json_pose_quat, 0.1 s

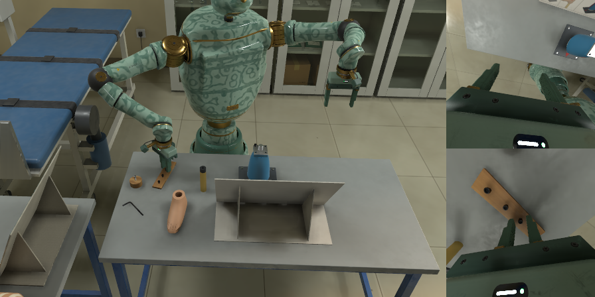R 289 -368 748, 1 -1 -100, -94 -35 -1, 24. L 541 261 1063, 1 0 -100, -43 -90 0, 85. Base. Camera 1544 -666 1868, -71 32 -62, 40 92 1
{"right": {"position": [0.289, -0.368, 0.748], "rotation": [0.002, 0.822, -0.570, 0.007], "gripper": 0.024}, "left": {"position": [0.541, 0.261, 1.063], "rotation": [0.001, -0.976, 0.219, -0.004], "gripper": 0.085}, "base": [0.000, 0.000, 0.000]}

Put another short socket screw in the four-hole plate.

{"right": {"position": [0.289, -0.368, 0.749], "gripper": 0.000}}
